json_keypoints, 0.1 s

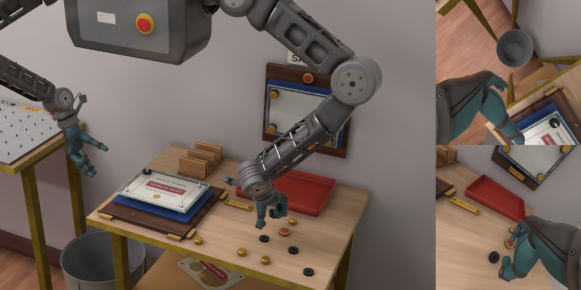R 59 -339 56, -2 -2 -100, 97 -24 -2, 22, tips 16 21 107, 17 73 108, 6 43 74, -10 40 66. L 89 240 94, 0 -87 -50, 0 -50 87, 96, tips 15 12 123, 24 -106 124, 6 -106 125, -10 -41 66. Base. Camera -1231 -764 1025, 80 36 -47, 42 -91 1
{"right": {"points": [62.1, -337.0, 176.0, 38.8, -334.1, 56.4, 79.8, -344.2, 55.6], "thumb": [16.3, 20.8, 106.8], "index": [16.6, 72.8, 108.1], "middle": [6.2, 43.4, 74.1], "ring": [-9.7, 40.2, 66.1]}, "left": {"points": [89.6, 344.3, 154.4, 89.0, 211.4, 144.6, 89.1, 269.4, 44.1], "thumb": [14.8, 12.1, 123.0], "index": [24.0, -106.1, 124.1], "middle": [6.5, -105.9, 125.1], "ring": [-9.9, -40.7, 65.5]}, "base": [0.0, 0.0, 0.000]}

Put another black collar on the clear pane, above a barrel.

{"right": {"points": [49.9, -388.6, 159.0, 28.2, -383.3, 39.2, 68.1, -396.2, 38.8], "index": [16.5, 72.2, 108.1], "middle": [6.2, 43.4, 74.2], "ring": [-9.7, 40.2, 66.2]}, "left": {"points": [89.4, 344.4, 154.3, 88.8, 211.5, 144.5, 88.9, 269.5, 44.1], "index": [24.0, -106.3, 124.6], "middle": [6.4, -106.0, 124.7], "ring": [-9.9, -40.5, 65.0]}, "base": [0.0, 0.1, 0.000]}
